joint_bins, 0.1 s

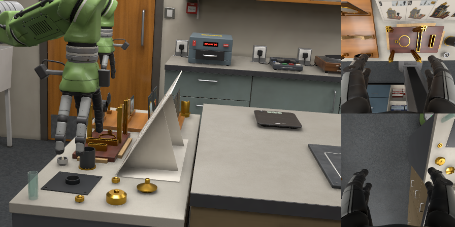R joints 37 68 -12 52 128 137 1, 575 -569 260, 0 0 -100, 0 100 0, 126, tips 18 -74 147, 18 74 147, -18 74 147, -18 -74 147. L joints 2 -36 91 59 65 -155 151, 435 208 229, 0 1 -100, -4 -100 -1, 126, tips 18 74 147, 18 -74 147, -18 -74 147, -18 74 147. Torso joints 819. Base. Camera 818 -1436 543, -8 97 -25, 99 9 6

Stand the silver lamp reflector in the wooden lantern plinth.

128 128 128 128 128 128 128 255 128 128 128 128 128 128 128 128 128 128 128 128 128 135 126 122 129 128 125 239 128 124 128 128 133 128 128 133 128 128 123 128 128 128 128 128
